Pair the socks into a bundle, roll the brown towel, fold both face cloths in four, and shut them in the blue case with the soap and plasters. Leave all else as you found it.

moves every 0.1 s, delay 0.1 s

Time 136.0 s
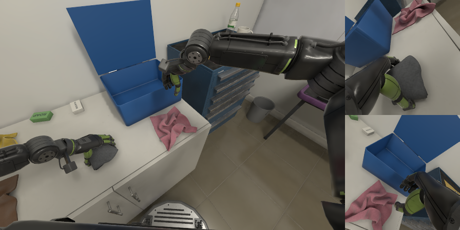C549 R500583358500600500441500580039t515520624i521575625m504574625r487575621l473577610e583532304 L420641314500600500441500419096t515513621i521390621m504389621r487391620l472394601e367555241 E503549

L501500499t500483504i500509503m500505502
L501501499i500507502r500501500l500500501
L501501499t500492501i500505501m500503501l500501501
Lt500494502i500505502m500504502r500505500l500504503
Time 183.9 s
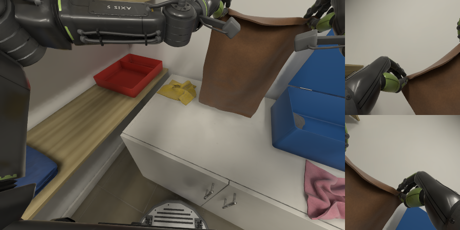C549 R589522348523549584513413548000t515546622i526556626m504557626r488551622l472552610e632546251 L538522372550550570471587459000t520454621i520437626m504446624r488448621l472446609e432516307 E503549

hold
hold
hold
hold
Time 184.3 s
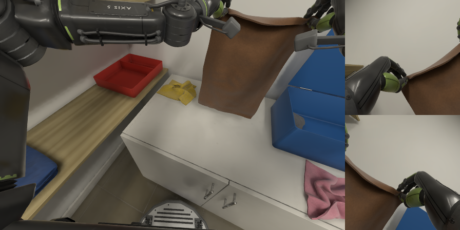C549 R589522348523549584513413548000t515546622i526556626m504557626r488551622l472552610e632546251 L538522372550550570471587460000t520454621i520437626m504446624r488448621l472446609e432516307 E503549

hold
hold
hold
hold
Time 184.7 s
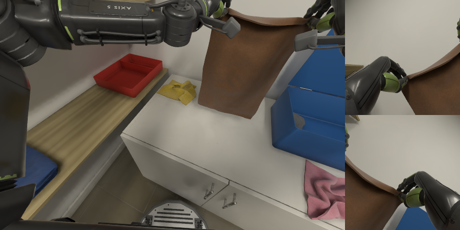C549 R589522348523549584513413548000t515546622i526556626m504557626r488551622l472552610e632546251 L538522372550550570471587460000t520454621i520437626m504446624r488448621l472446609e432516307 E503549

hold
hold
hold
hold
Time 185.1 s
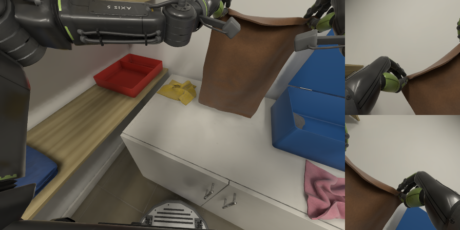C549 R589522348523549584513413548000t515546622i526556626m504557626r488551622l472552610e632546251 L538522372550550570471587460000t520454621i520437626m504446624r488448621l472446609e432516307 E503549

hold
hold
hold
hold
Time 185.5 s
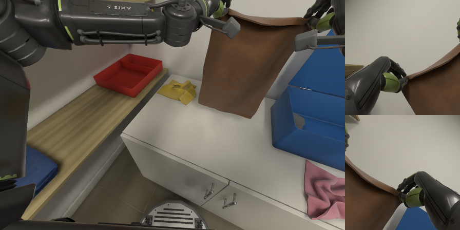C549 R589522348523549584513413548000t515546622i526556626m504557626r488551622l472552610e632546251 L538522372550550570471587460000t520454621i520437626m504446624r488448621l472446609e432516307 E503549

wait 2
R498499499
R497499500 L497499499 B500500499
R495498502500499500500 L494499500500499500500 B500500496
R493498503 L492499501 B500500494
R491499504500498500500 L490498501500498500500e496498498 B500500492
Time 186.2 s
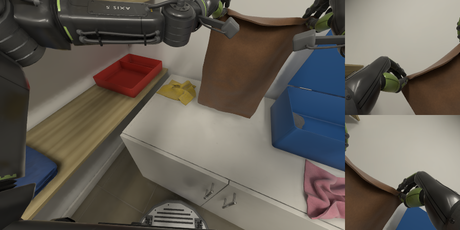C549 R589522349523549584513413548000t515546622i526556626m504557626r488551622l472552610e631546252 L537522372550550571471587459000t520454621i520437626m504446624r488448621l472446609e432516307 E503549

R489499505500498500500 L488499501500498499500e495497498 B500500489
R488498506500497500500 L486499501501497499500 B500500487
R486498507500497500500 L483499502500497500500 B500500485
R484499508500497500500 L482499502500497500500 B500500484
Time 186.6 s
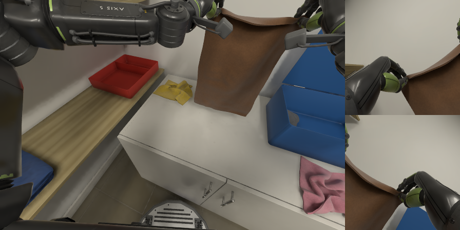C549 R584523352520550584512413548000t515546622i526556626m504557626r488551622l472552610e630545256 L532523373548549573473587459000t520454621i520437626m504446624r488448621l472446609e429516306 E503549

R482498509501496500500 L480498502500496500500 B500500482
R481498509501496500500 L479498502500496500500 B500500481
R480499509500496500500 L477498502500496500500e487498494 B500500479
R479499510500495500500 L476498502500495500500e487498494 B500500478
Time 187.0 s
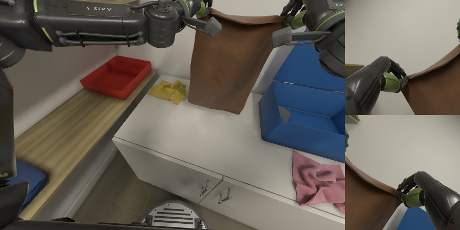C549 R577522356515549586509413549000t515546622i526556626m504557626r488551622l472552610e628545262 L524523374544550575475587457000t520454621i520437626m504446624r488448621l472446609e424516304 E503549

R478499510500495500500 L475499501500495500500e486499494 B500500477
R478499510500495500500 L475499501500495500500e486500494 B500500477
R477499510500495500500 L474499501500495500500e485500493 B500500477
R476498509501495500500 L474498501500495500500e485500493 B500500476
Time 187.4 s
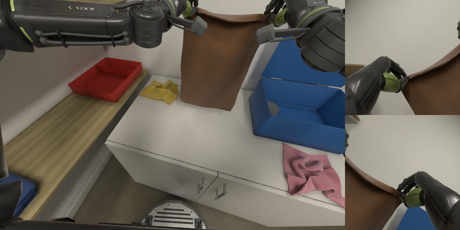C549 R568522361509550586506413549000t515546622i526556626m504557626r488551622l472552610e625544269 L514522376538550578478587455000t520454621i520437626m504446624r488448621l472446609e417515302 E503549

R476498509501495500500 L474498500500496500500e485500493 B500500476
R476499508500495500500 L475499499500495500500e485501493 B500500476
R477499508500496500500 L475499499500495500500e486501493 B500500477
R478499507500496500500 L476499499500496500500e487501492 B500500478
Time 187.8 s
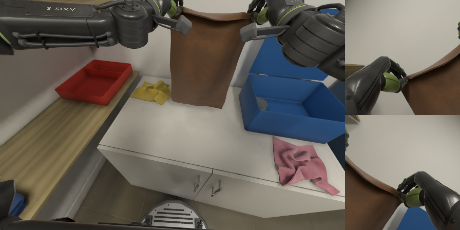C549 R558522366503550587502413550000t515546622i526556626m504557626r488551622l472552610e621543276 L503522376533550580481587454000t520454621i520437626m504446624r488448621l472446609e411515298 E503549

R479499506500496499500e490495512 L477499498500496500500 B500500479
R479498505500496499500 L478499498500496500500 B500500480
R481497505501496500500 L480498497500496500500 B500500482
R483499505500496500500 L482499498500496500500 B500500484
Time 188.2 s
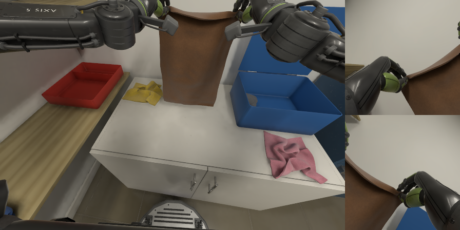C549 R549522369498550587499413550000t515546622i526556626m504557626r488551622l472552610e617541281 L493522376528550582484587453000t520454621i520437626m504446624r488448621l472446609e405516295 E503549

R485499503500497500500 L484499498500497500500 B500500485
R487499502500498500500 L487499498500498500500 B500500486
R488499502501498500500 L489498497500498500500 B500500489
R491499501501498500500 L491499497500498500500 B500500491
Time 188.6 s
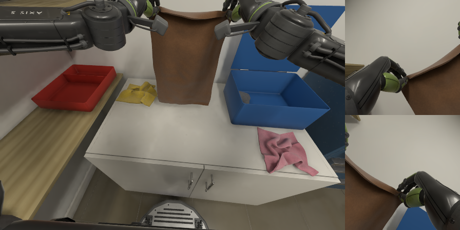C549 R543522371494550586497413550000t515546622i526556626m504557626r488551622l472552610e613541285 L486522376524550583486587452000t520454621i520437626m504446624r488448621l472446609e401517292 E503549

R493499500500498501500 L492499498500498500500 B500500493
R496498500 L495499498e499498498 B500500495
Le500497498
R500499498 L501498499
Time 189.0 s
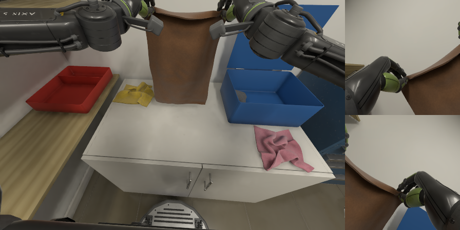C549 R539522372492550586496413549000t515546622i526556626m504557626r488551622l472552610e612542287 L483522375522550584487587452000t520454621i520437626m504446624r488448621l472446609e399517291 E503549

R499499498 L499499500 B500498500
R496499499 L496499499 B500495500
R494499499 L494499499 B500492500
R493499499 L493499499 B500491500
